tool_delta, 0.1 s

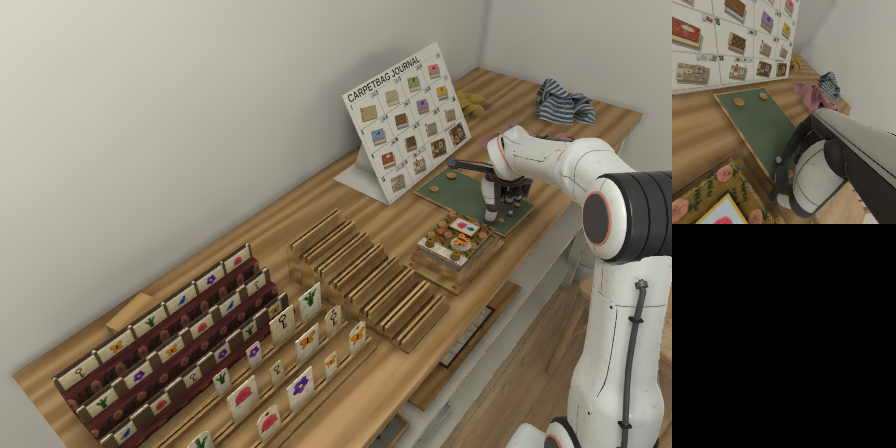R 346 804 971, 0 100 -1, 33 0 94, 6, tips 25 47 154, 25 87 157, 9 62 105, -14 57 94, -31 55 85. Base. Camera 1634, -2 65 76, 100 3 0

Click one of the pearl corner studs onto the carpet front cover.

R502511511500500500501t500500500i500499499m500500500r500500500l501500499 B500500500
